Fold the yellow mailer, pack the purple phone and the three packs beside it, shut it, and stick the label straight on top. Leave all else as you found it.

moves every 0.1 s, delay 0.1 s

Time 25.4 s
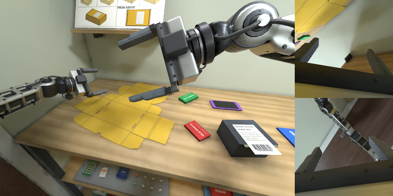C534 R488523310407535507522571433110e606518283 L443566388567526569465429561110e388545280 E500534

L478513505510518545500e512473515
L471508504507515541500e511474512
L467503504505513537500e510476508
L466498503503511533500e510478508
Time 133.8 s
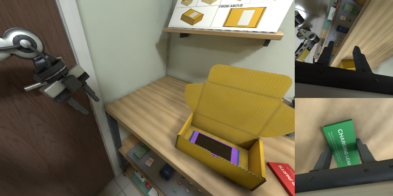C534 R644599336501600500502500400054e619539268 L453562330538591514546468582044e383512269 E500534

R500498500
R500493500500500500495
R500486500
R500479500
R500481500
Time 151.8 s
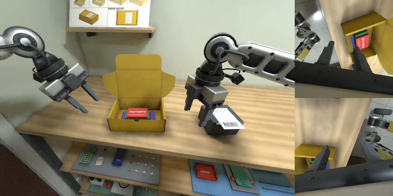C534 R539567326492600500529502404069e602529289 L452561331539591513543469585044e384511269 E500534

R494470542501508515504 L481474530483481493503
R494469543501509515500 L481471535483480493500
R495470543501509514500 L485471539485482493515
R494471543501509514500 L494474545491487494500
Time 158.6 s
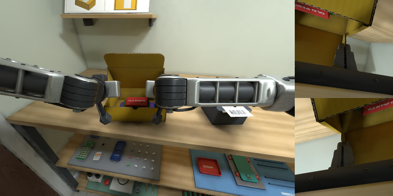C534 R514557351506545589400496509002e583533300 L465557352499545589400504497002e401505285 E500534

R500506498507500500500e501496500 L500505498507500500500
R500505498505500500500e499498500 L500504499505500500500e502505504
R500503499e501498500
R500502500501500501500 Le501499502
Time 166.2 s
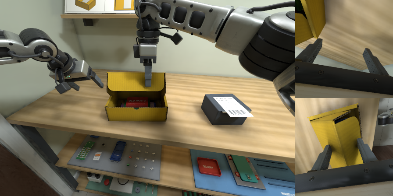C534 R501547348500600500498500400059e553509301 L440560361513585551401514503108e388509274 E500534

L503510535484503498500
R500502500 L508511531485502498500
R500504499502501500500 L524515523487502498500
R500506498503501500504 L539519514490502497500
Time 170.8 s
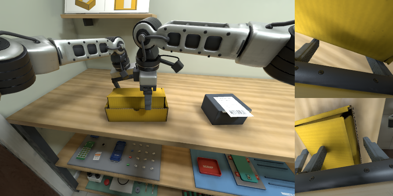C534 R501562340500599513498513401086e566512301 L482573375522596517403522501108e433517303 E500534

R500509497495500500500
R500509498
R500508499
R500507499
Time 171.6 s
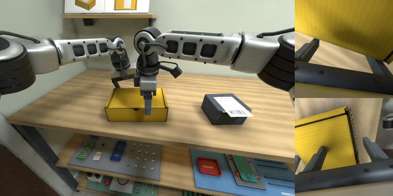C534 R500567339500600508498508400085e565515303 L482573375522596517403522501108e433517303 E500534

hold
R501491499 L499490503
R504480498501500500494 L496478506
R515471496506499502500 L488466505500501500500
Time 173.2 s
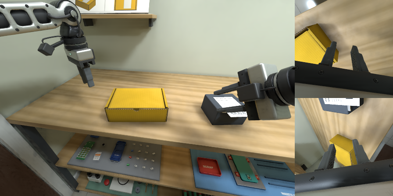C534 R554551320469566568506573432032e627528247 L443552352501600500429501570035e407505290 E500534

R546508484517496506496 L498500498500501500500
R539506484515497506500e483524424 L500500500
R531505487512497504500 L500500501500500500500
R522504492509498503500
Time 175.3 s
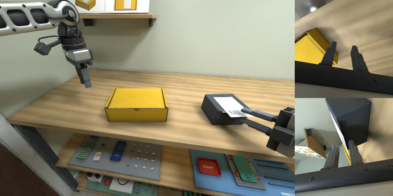C534 R577565324457523587501597475023e625543209 L442552351500600500430500572035e406505289 E500534

R500500502500500500503
hold
R501500500500500500474
hold
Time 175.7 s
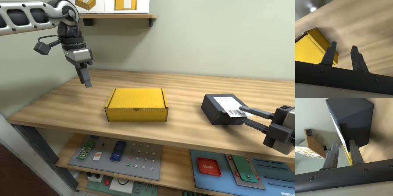C534 R577565326457523587501597475026e626543211 L442552351500600500430500572035e406505289 E500534

hold
hold
hold
hold
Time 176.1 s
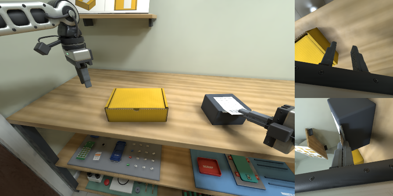C534 R577564326457522588501597476000e626543211 L442552351500600500430500572035e406505289 E500534

R500499500496500500500
R500494500493500500500e501493504
R500487500492500499500
R500482500491500499500
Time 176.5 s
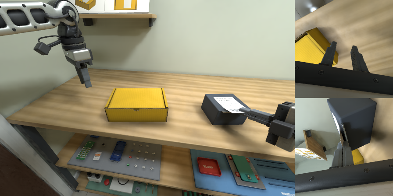C534 R577562326457527586501595470000e626542211 L442552351500600500430500572035e406505289 E500534

R500475499490500500500
R500473498490500500500
R500473497493500500500
R499475498495500500500
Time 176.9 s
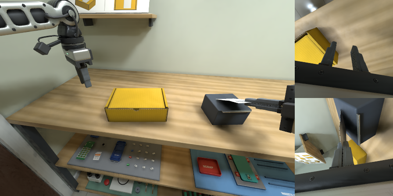C534 R577552325458539582501590457000e627540214 L442552351500600500430500572035e406505289 E500534

R500481499496500500500
R500487500
R500493500499500500500
hold
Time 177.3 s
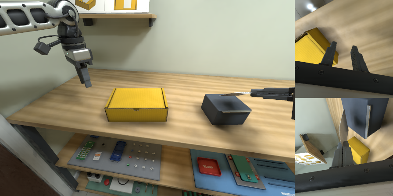C534 R577545325458543580501588453000e628539217 L442552351500600500430500572035e406505289 E500534

hold
hold
R490500504
R479500508
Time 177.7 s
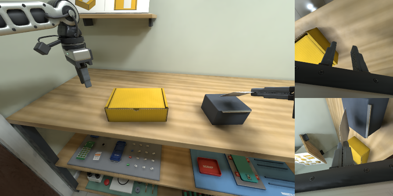C534 R577544325458543580501588453000e628539217 L442552351500600500430500572035e406505289 E500534

R467500512
R459500515500501500500
R454500517
R452500517
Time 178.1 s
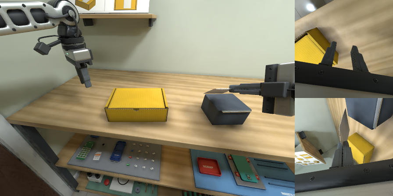C534 R561544331458544580501588453000e629535229 L442552351500600500430500572035e406505289 E500534

R452499517
R452499517500501500500e485481557
R452499518
R452498517
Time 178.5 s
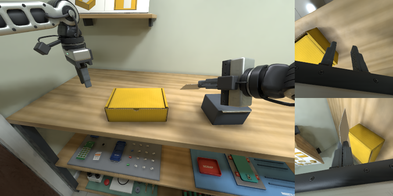C534 R540544338459544580501588452000e626528254 L442552351500600500430500572035e406505289 E500534

R452499517500501501500
R452499517
R451500515
R450501512500501500500e459492541
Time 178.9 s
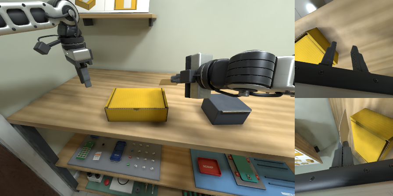C534 R519544346459544580500588452000e613523277 L442552351500600500430500572035e406505289 E500534

R450503508e457491536
R452504503
R460504499
R469504497
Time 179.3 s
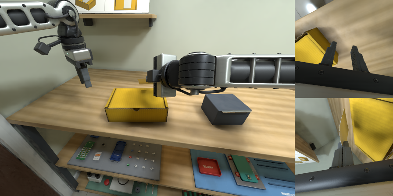C534 R498545349460544581500588452000e594520293 L442552351500600500430500572035e406505289 E500534

R479503497
R486502497
R493501498
hold
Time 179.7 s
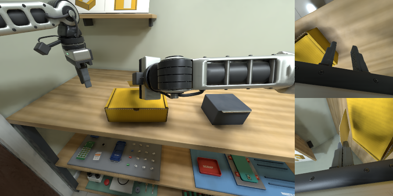C534 R490546348460544581500588452000e584521298 L442552351500600500430500572035e406505289 E500534

hold
hold
R500504502
R500508504501500500500
R500509503
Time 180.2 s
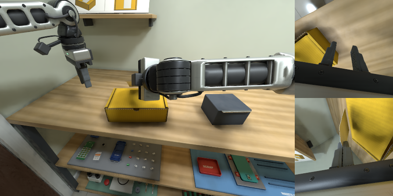C534 R490547348460544581500588452000e584521298 L442552351500600500430500572035e406505289 E500534

R500508500
R500510496
R501514492
R501519491
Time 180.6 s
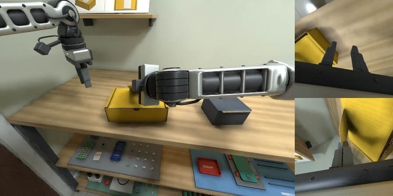C534 R490551348460543581500588453000e584524299 L442552351500600500430500572035e406505289 E500534

R500521491e501508501
R499520493
R500516495500500500514
R500509497500500500509
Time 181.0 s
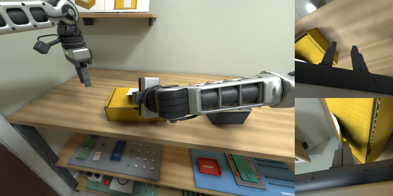C534 R490559344460543581500588453001e584527299 L442551351500600500430500572035e406505289 E500534

hold
hold
hold
R500500500
R500500499
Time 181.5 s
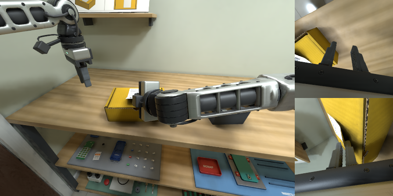C534 R490561343460543581500588453008e584529300 L442551351500600500430500572035e406505289 E500534

R500498495
R500495490499500500500
R500492485497500500500
R500492484495500500500
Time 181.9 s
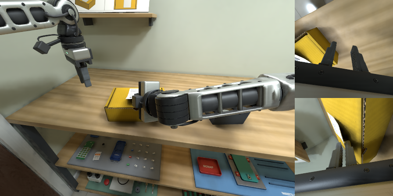C534 R490560341460543581500588453008e584528300 L442551351500600500430500572035e406505289 E500534

R500495490496500500500
hold
R500500500
hold
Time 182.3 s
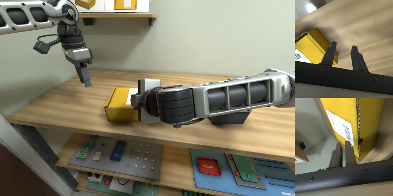C534 R490558337460547578500586448008e584526299 L442551351500600500430500572035e406505289 E500534

R502499500500500500505
R510495499497500500500
R519490498495500500507
R532486498493500500500
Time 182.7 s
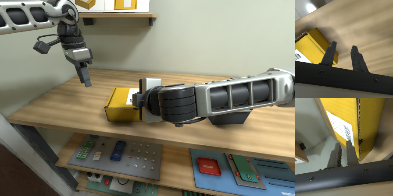C534 R492557337460549578500585447013e586525298 L442551351500600500430500572035e406505289 E500534

R543484499492501499506e541485473
R550486500493502498500
R552490501495503498505 L502500500
R553494502496503497500 L509501502500496500500
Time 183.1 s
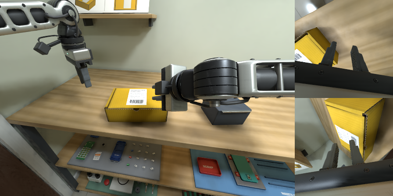C534 R509551336462557573500579439026e602521288 L442552351500600500430500572035e406505289 E500534

R554494503497504497505 L520502504500491500500
R554495502498504497500 L532503507501485500500
R553495502498503497500 L540503510501481500500
R545495502498503497500e519503467 L545503511501478500500e535496514
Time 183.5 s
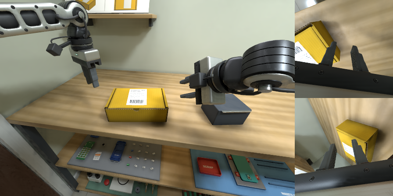C534 R532549337468561572500576435036e617523271 L450553353500600500422500562035e411505292 E500534

R535496502498503498504 L547504511501477499500e539497514
R524498502 L548505511501477499500e541500512
R516499501499501499500 L548505511501477500500
R508499500 L547505511502478500500
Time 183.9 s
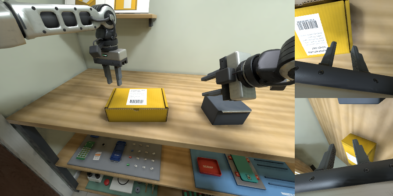C534 R548547337472564572499575433040e623525260 L470554357501600501406500533035e428504298 E500534

L544508510502480499500
L532513507501485499500
L519518504500491500500
L507516503501496500500
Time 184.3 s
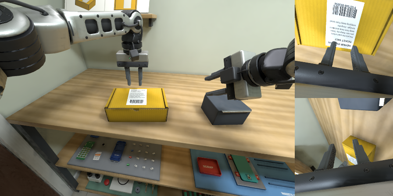C534 R550547337473564571500574433040e623525258 L488558361500600503400500504035e445508301 E500534

L502513501
R500500500 L500506500
L500502500
hold
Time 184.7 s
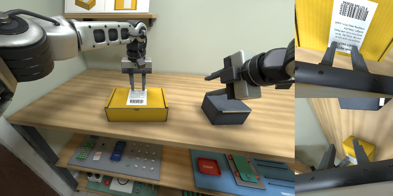C534 R550547337473564571500574433040e624525258 L490564362500600504400500501035e447510302 E500534

hold
L499505498
L499509497499499500500
L499509498
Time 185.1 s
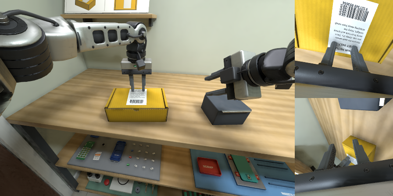C534 R550547337473564571500574433040e624525258 L490565361500600504400500501035e446510302 E500534

L500507499500500500500
L500506500
L500505500
L500499500
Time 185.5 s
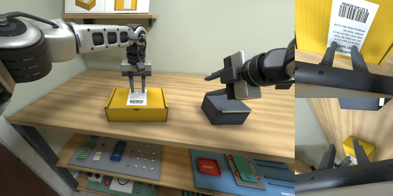C534 R550547337473564572500574433040e624525258 L490566361500600504400500500035e445511302 E500534

L500494497
L500493481
L500496468
L499503475
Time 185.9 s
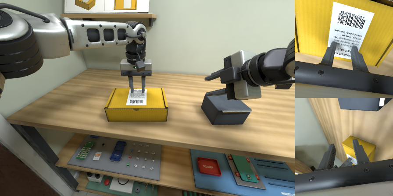C534 R550547337473564571500574433040e624525258 L490564356500600503400500500035e443508301 E500534

L500508491
L500509499
L500507500
L500506500
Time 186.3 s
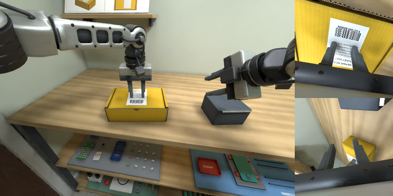C534 R550547337473564571500574433040e624525258 L490566352500600504400500500035e437506300 E500534

L500505500
L500499500
L500494497
L500493482
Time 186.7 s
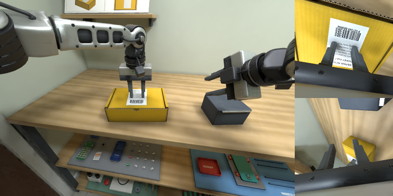C534 R550547337473564571500574433040e624525258 L490566351500600503400500500035e437506300 E500534

L500496468e482483490
L500503475
L500508491
L500509499
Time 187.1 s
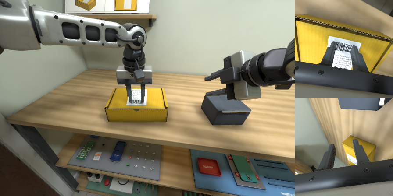C534 R550547337473564572500574433040e624525258 L490566342500600504400500500035e432501298 E500534

L500507500
L500506500
L500505500
L500499500
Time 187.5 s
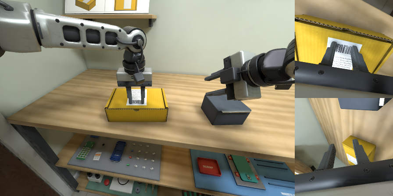C534 R550547337473564572500574433040e624525258 L490567342500600504400500500035e432502298 E500534

L500493500
L500492500
hold
hold
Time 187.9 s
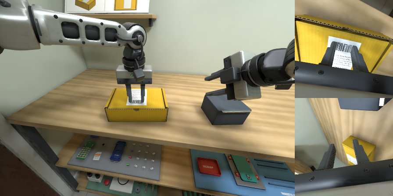C534 R550547337473564571500574433040e624525258 L490565342500600503400500500035e432501298 E500534

hold
L498489499500500500504
L493479497500500500509
L478476494
L462481492500500500510
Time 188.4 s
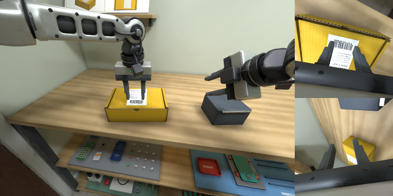C534 R550547337473564571500574433040e624525258 L488560341500600503400500500044e431499296 E500534

L452485491
L448489491500500500509
L447491490
L447491490499500500509e462500476
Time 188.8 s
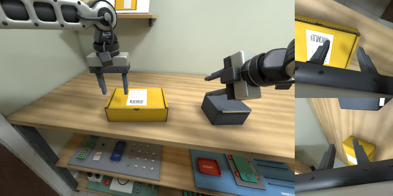C534 R550547337473564571500574433040e624525258 L469553338500600504400500500063e414497289 E500534

L447490490
L449491491500500501506
L456493492
L466494493
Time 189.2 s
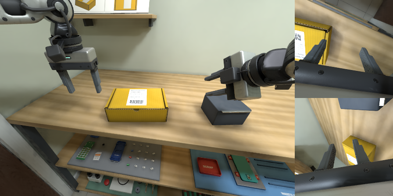C534 R550547337473564571500574433040e624525258 L447549334500600504400500500078e398498278 E500534

L476496496
L484497497
L492499499
L498500499499500500505
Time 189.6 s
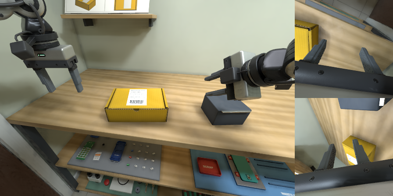C534 R550547337473564571500574433040e624525258 L436547332500600504400500500078e391501273 E500534

hold
L501500500500500500500
hold
hold
